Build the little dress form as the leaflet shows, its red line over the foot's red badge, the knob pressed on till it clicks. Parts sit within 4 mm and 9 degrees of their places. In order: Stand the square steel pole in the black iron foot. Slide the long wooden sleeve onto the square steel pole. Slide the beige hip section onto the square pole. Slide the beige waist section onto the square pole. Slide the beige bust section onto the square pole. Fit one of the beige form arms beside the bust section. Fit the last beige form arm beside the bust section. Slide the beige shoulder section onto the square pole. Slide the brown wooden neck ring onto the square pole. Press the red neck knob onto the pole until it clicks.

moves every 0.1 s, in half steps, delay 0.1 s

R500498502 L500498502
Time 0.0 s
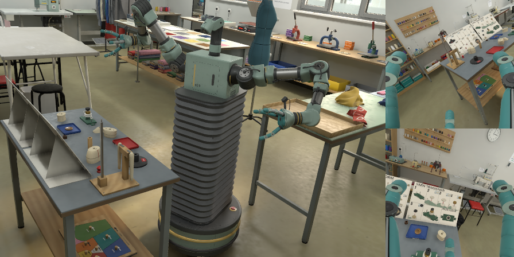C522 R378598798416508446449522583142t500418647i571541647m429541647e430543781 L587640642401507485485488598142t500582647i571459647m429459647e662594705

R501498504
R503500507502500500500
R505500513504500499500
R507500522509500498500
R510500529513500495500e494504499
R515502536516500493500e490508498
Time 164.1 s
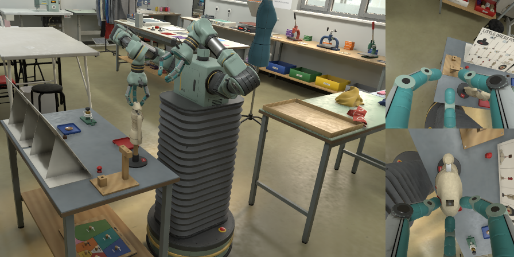C522 R442638665498600502402498518034t500475647i523513647m480512646e413573727 L478591614446577466416451523032t500524646i521488646m479488646e556584598

R500510502
R500524502
R501532504
R501526504
R499516504
R500508502
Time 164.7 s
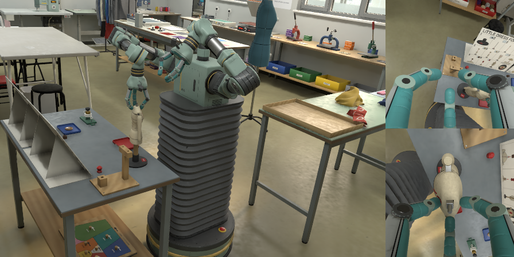C522 R442643665498600502402498518034t500475647i523513647m480512646e411576726 L478591614446576466416451523032t500524646i521488646m479488646e556584598

R500502502500500500500
R500502502
R501502504
R503502505
hold
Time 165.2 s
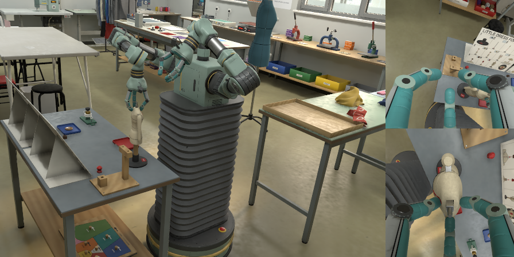C522 R442645665498600502402498518034t500475646i523513647m480512646e411577726 L479591614446576465416451523032t500524646i521488646m479488646e556584598

R503502505
hold
R500502502
hold
hold
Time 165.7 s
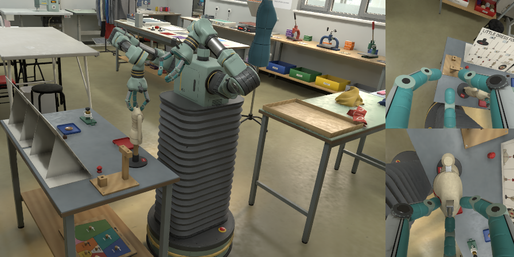C522 R442645665498600502402498518034t500475646i523513646m480512646e411577726 L479591614446576466416451523032t500524646i521488646m479488646e556584598

hold
R499500504500494500500
R497500503500492500500
R500500502500498500500
R502500502500508500500
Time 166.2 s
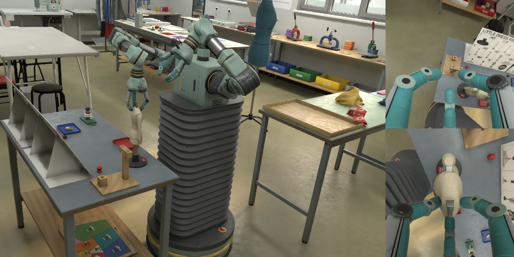C522 R442645665498600502401498515034t500475646i523514646m480512646e411576726 L479591614446576466416451523032t500524646i521488646m479488646e556584598

R502500502500512500500
R501500504
R501500504500500500500
R499500504500496500500
R500500502500496500500
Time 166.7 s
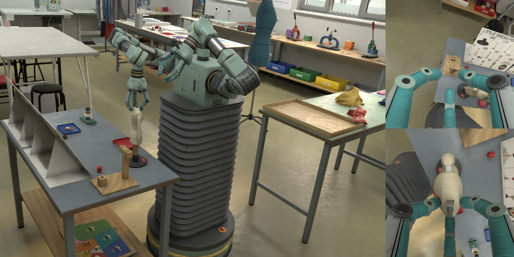C522 R442645665498600502402498519034t500475646i523513646m480512646e411577726 L479591614446576466416451523032t500524646i521488646m479488646e556584598

hold
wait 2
Rt500503499i497496499m501500500
Rt500501500i499500500m500499500
Rt500498500i501501500m499501500
Rt500497500i502501500m497501500
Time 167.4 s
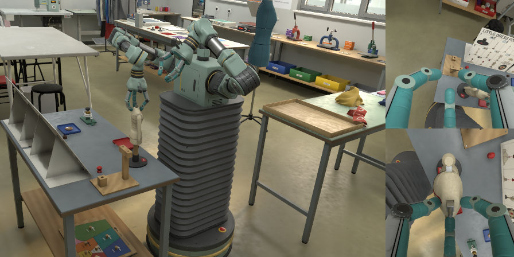C522 R442645665498600502402498518035t500475647i524514647m480512646e411577726 L479591614446576466416451523032t500524646i521488646m479488646e556584598

Rt500496500i504501500m496502500
Rt500491500i507504500m490505500
Rt500492500
R501496504t500495500i503502500
hold
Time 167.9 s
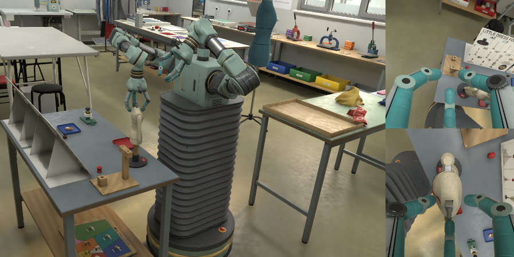C522 R442645665498600502402498518053t500465647i530518647m471517646e411577726 L478591614446577466416451523032t500524646i521488646m479488646e556584598

hold
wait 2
R500480502t500502500i497498499m502499500
R500458502t500506499i493495498m507496499
R502432502t500502500i498498500m502499500
R499420504i501500500
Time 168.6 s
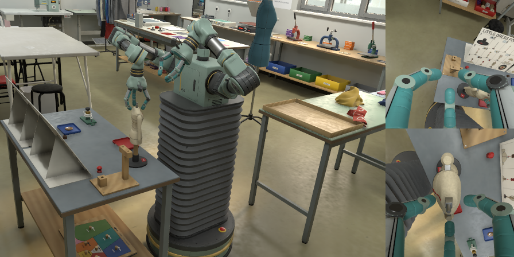C522 R442642665498600502402498518049t500467646i528516646m471516646e412575726 L478591614446577466416451523032t500524646i521488646m479488646e556584598

R479424514500504502500i503502501
R453442529497510503500t500499500
R423476545497516505500m499501500
R405508553497518505500
R395530557497520505500
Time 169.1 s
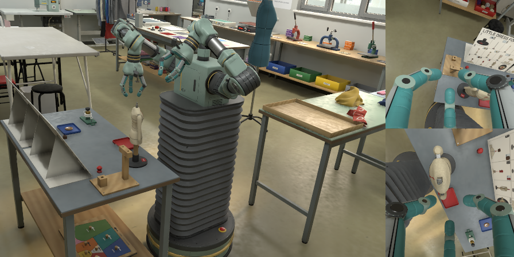C522 R436628667497600501402497522049t500467646i529516647m472516646e412567734 L479591614445576466416451523032t500524646i521488646m479488646e556584598

R395540557497520505500
R398544555496520507500
R400546554496520507500
R402550554496520507500
R402552554494520507500
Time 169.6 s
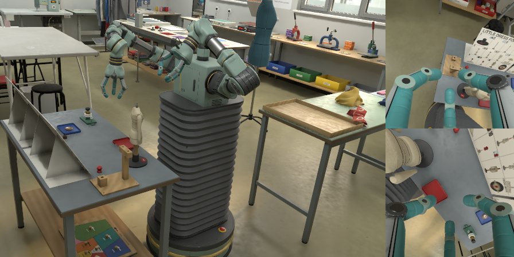C522 R412636679493600499407493537050t500467646i529517647m471517646e403573751 L478591614446577466416451523032t500524646i521488646m479488646e556584598

R402554554494520507500
R403556552494520507500
R403558552496520507500
R405560551496520507500
R407562551496520507500
